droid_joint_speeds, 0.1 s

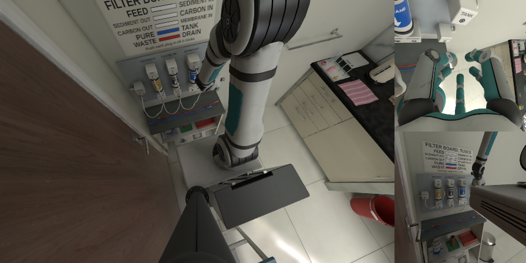R joints 0 16 140 70 -34 69, 523 -128 364, 52 -52 -68, -78 -61 -13, 41, tips 0 -28 147, 27 -8 147, 17 23 147, -17 23 146, -27 -9 146. Torso joints 893. Base. Camera -5 169 1013, 34 -11 -93, -31 -95 0

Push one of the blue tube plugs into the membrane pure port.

[-0.01, 0.70, -0.02, -0.39, -0.38, 1.01, 0.74, 0.000, 0.000, 0.000, 0.000, 0.000, 0.000, 0.000, 0.000, 0.000, 0.000, 0.000, 0.000, 0.000, 0.000, 0.000, 0.000, 0.000, 0.000, 0.00]
